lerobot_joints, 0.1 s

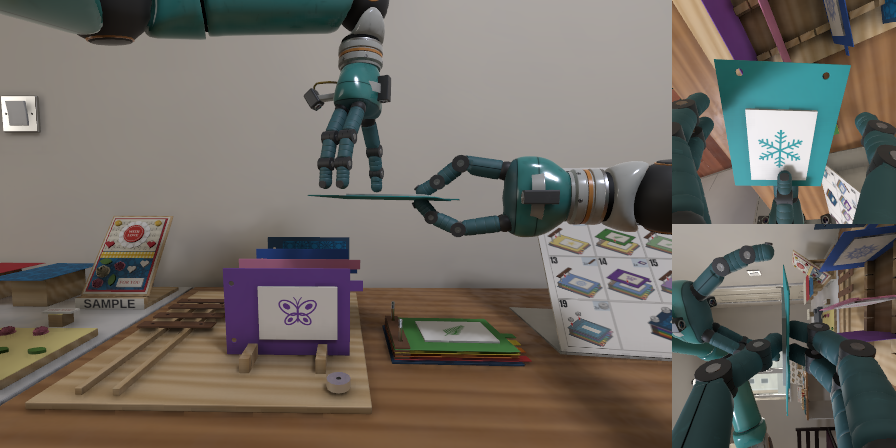R joints 89 5 -12 43 108 -74 101, 581 202 215, -22 98 0, 1 0 -100, 0, tips 0 -8 145, 12 9 146, -12 8 147. L joints 120 73 -77 81 -76 100 44, 562 294 239, -1 1 -100, 99 14 -1, 126, tips 0 73 145, 12 -71 147, -12 -72 147. Torso joints 400. Base. Head 36 4. Camera 172 53 213, 81 58 -8, 58 -81 0
{"right_j1.pos": 88.6, "right_j2.pos": 5.1, "right_j3.pos": -12.2, "right_j4.pos": 42.8, "right_j5.pos": 107.7, "right_j6.pos": -74.0, "right_j7.pos": 101.2, "right_grip.pos": 0, "right_thumb_x.pos": 0.0, "right_thumb_y.pos": -7.8, "right_thumb_z.pos": 145.4, "right_index_x.pos": 11.5, "right_index_y.pos": 9.2, "right_index_z.pos": 146.4, "right_middle_x.pos": -11.5, "right_middle_y.pos": 8.1, "right_middle_z.pos": 146.9, "left_j1.pos": 120.0, "left_j2.pos": 73.1, "left_j3.pos": -77.2, "left_j4.pos": 81.3, "left_j5.pos": -75.6, "left_j6.pos": 100.5, "left_j7.pos": 44.2, "left_grip.pos": 100, "left_thumb_x.pos": 0.0, "left_thumb_y.pos": 72.7, "left_thumb_z.pos": 145.3, "left_index_x.pos": 11.5, "left_index_y.pos": -71.2, "left_index_z.pos": 146.6, "left_middle_x.pos": -11.5, "left_middle_y.pos": -71.7, "left_middle_z.pos": 146.7, "t1.pos": 400.1, "forward.pos": 0.0, "left.pos": 0.0, "turn_left.pos": 0.0, "pan.pos": 35.5, "tilt.pos": 4.4}

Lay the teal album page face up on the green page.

{"right_j1.pos": 88.5, "right_j2.pos": 5.1, "right_j3.pos": -12.2, "right_j4.pos": 42.9, "right_j5.pos": 107.6, "right_j6.pos": -73.9, "right_j7.pos": 101.2, "right_grip.pos": 0, "right_thumb_x.pos": 0.0, "right_thumb_y.pos": 5.4, "right_thumb_z.pos": 138.9, "right_index_x.pos": 11.5, "right_index_y.pos": -0.3, "right_index_z.pos": 142.8, "right_middle_x.pos": -11.5, "right_middle_y.pos": -3.4, "right_middle_z.pos": 142.2, "left_j1.pos": 118.5, "left_j2.pos": 73.1, "left_j3.pos": -77.6, "left_j4.pos": 82.3, "left_j5.pos": -76.0, "left_j6.pos": 99.5, "left_j7.pos": 44.8, "left_grip.pos": 100, "left_thumb_x.pos": 0.0, "left_thumb_y.pos": 72.8, "left_thumb_z.pos": 145.7, "left_index_x.pos": 11.5, "left_index_y.pos": -71.8, "left_index_z.pos": 147.2, "left_middle_x.pos": -11.5, "left_middle_y.pos": -71.0, "left_middle_z.pos": 146.7, "t1.pos": 400.1, "forward.pos": 0.1, "left.pos": -0.2, "turn_left.pos": 0.0, "pan.pos": 35.5, "tilt.pos": 4.4}
